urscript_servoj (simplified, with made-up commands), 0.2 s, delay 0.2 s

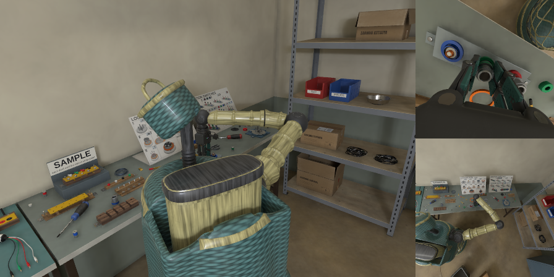R joints 116 64 76 122 104 92 26, 603 -291 49, 0 0 -100, -51 86 0, 30. Torso joints 402. Base. Camera -663 253 735, 84 -38 -39, -43 -90 -6
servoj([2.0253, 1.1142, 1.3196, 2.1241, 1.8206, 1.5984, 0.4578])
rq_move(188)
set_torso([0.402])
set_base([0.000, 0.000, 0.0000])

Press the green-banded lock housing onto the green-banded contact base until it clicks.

servoj([2.0153, 1.1161, 1.3098, 2.1279, 1.8080, 1.5850, 0.4577])
rq_move(211)
set_base([0.000, 0.000, -0.0001])
